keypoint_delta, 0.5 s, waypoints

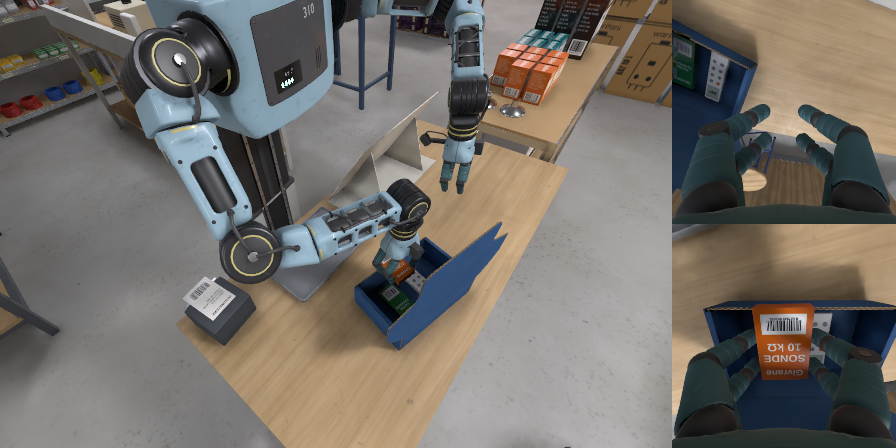R 110 649 438, -1 100 0, 80 1 60, 49, tips 18 -33 130, 19 33 131, -19 33 131, -19 -32 131. L 268 538 610, 9 99 -5, 44 1 90, 28, tips 19 22 131, 19 -22 131, -19 -22 131, -19 22 131. Base. Camera 1566, -4 74 67, 100 6 0

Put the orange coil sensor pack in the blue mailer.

R522501446512501509489500491t500510498i500484497m500484497r500516496 L500500500498500495502500503t500499500i500501499m500500500r500500500 B500500500
